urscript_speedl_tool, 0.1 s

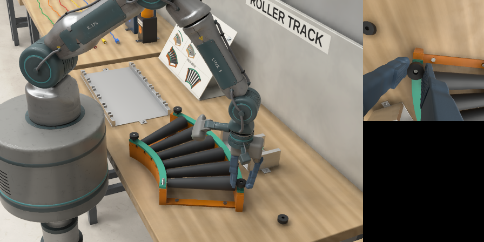R 178 902 1143, -1 100 -1, -97 -1 23, 26. Base. Camera 1838, 1 52 85, 100 -3 0

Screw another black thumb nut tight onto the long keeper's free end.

speedl(in_tool([-0.028, -0.002, 0.001, 0.03, 0.00, 2.23]), a=5)
rq_move(253)
set_base([0.000, 0.000, 0.00])
